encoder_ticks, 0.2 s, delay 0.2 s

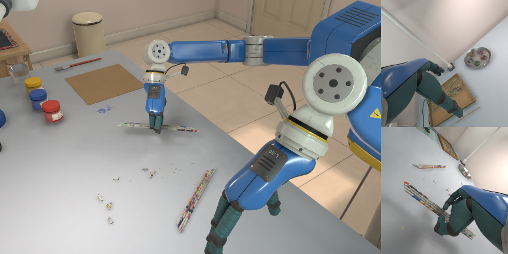R joints -13 68 23 84 102 -81 -65, 407 -562 43, 0 1 -100, 68 73 0, 11, tips 17 25 107, 19 57 108, 6 45 64. L joints 88 33 -53 91 57 -98 68, 611 -24 279, 0 0 -100, -100 0 0, 96, tips 15 12 123, 21 -106 124, 4 -106 125. Torso joints 491. Camera 878 190 692, -50 -64 -59, -79 61 1
1899,2826,2307,3009,3208,1130,1305,11,17,25,107,19,57,108,6,45,64,3049,2424,1445,3086,2699,932,2817,96,15,12,123,21,-106,124,4,-106,125,491

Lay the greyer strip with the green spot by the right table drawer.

1807,2813,2412,2933,3195,1161,1316,7,17,27,105,19,53,106,6,45,64,3048,2424,1445,3086,2698,933,2817,96,15,12,123,21,-106,124,4,-106,125,491
